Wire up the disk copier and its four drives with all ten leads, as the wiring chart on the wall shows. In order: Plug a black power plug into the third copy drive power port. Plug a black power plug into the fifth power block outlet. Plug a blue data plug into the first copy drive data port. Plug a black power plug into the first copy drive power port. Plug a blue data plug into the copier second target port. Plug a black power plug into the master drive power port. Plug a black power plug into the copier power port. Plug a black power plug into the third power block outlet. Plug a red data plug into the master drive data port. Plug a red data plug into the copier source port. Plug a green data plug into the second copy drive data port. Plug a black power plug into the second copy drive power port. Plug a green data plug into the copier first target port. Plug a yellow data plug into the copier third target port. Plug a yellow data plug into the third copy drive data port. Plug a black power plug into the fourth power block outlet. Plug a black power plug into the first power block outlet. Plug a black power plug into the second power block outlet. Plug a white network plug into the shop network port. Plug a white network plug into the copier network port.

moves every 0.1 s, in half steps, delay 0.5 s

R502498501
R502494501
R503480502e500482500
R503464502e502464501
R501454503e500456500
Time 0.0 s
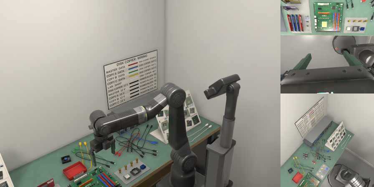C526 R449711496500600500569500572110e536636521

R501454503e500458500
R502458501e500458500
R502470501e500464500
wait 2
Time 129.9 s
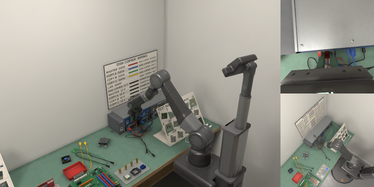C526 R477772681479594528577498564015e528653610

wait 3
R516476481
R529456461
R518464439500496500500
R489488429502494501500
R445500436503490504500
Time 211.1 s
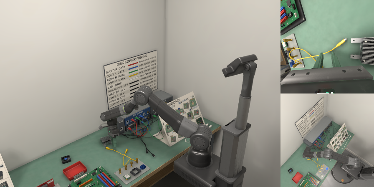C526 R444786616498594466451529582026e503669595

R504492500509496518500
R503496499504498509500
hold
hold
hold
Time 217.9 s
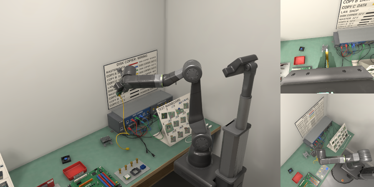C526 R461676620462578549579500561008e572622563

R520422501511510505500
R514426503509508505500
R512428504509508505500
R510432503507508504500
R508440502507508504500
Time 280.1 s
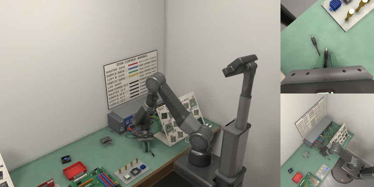C526 R503795612503594465400500492020e521654602

hold
hold
R496464500500510500500
R487430503500522500500
R480414503500536500500
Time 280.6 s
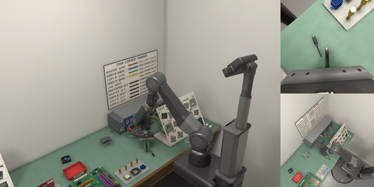C526 R503795612503594466400501492010e521654602

R471414508500546500500
R468422522499552502500
R469434538499554502500
R470450559500552500500
R471462575500552500500
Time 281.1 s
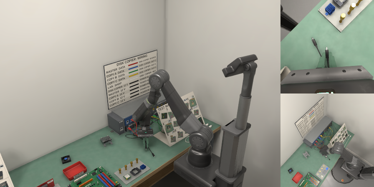C526 R499780613496594466401501513010e529645597

R472470585500552500500
R474474586500552500500
R478478578502548501500
R482482565502538501500
R491488536500522500500
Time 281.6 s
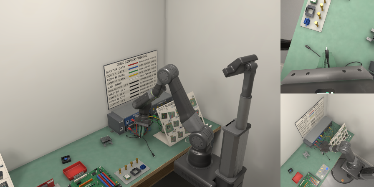C526 R491765628480594472419500559010e539639596

hold
R500498500
hold
R501498503502502501500
R507498522502516501500
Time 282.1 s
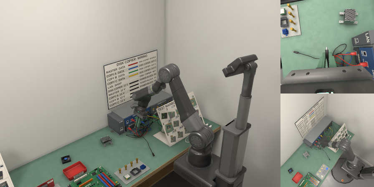C526 R486761645472594480444501583010e541640602

R513498545500530500500
R517500563500540500500
R519500573502546501500
R521500574502548501500
R525500574502548501500
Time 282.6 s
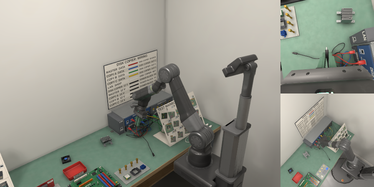C526 R486761647471594482448500585010e541640602

R533500576503548499500
R541500577501548498500
R547500578500548500500
R553500581502548501500
R555502580502548501500
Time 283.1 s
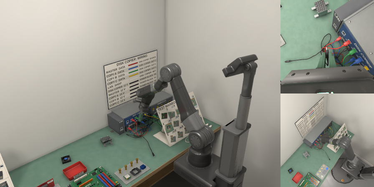C526 R493761668465594498492500600010e544642609

R558504579500548500500
R563506579500548500500
R568508578501546498500
R570510574503546499500
R568516569503542499500
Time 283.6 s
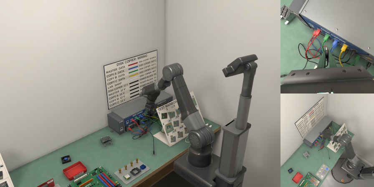C526 R507762690468594513538500593010e549644616

R550530560502530501500
R526538549500520500500
R508530529
R499514511
R497502501
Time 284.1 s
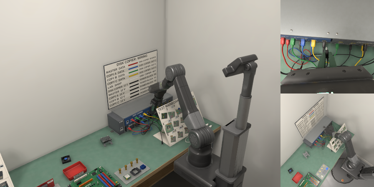C526 R525766711476594525572500569010e554650626

R499500497
R499500497
hold
hold
hold
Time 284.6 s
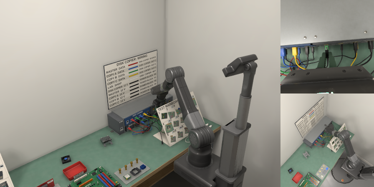C526 R527772717478594526576500565010e554655632

hold
hold
R500498496
hold
hold
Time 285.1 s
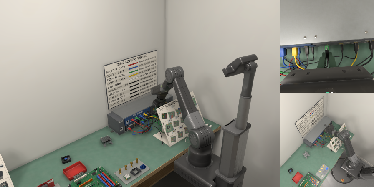C526 R527772717478594526576500565010e553656632

hold
R497478476494492495500
R492460453489484487500
R483462446486474484500
R471478451484464483500
R465488455485460481500
R465490455488460480500
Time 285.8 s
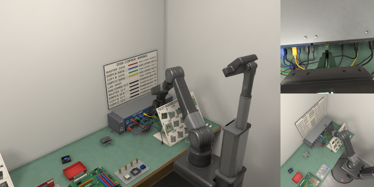C526 R526772716478594525576500565010e553654631

R470488458489464481500
R475488465490468484500
R485492477495480488500
R493496487498490495500
hold
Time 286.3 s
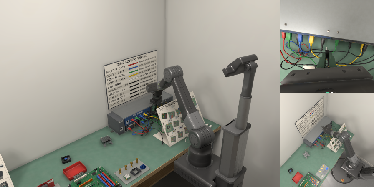C526 R519765703489599508553499585010e548652626

R499498497
hold
hold
hold
R513502514503512508500
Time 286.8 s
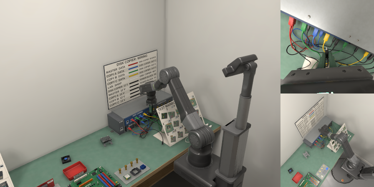C526 R515763697499600501534500594010e544653624

R526504529506526514500
R534506538511536519500
R538508540513540523500
R539508542514540521500
R536510543515538519500
R525524547516532517500
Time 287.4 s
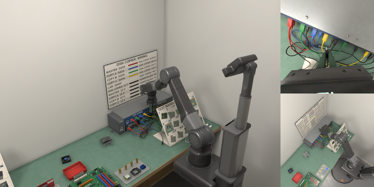C526 R518764701492600505546500589010e546653626

R516536544513526514500
R506530528508516506500
R499514511
R497504501
hold
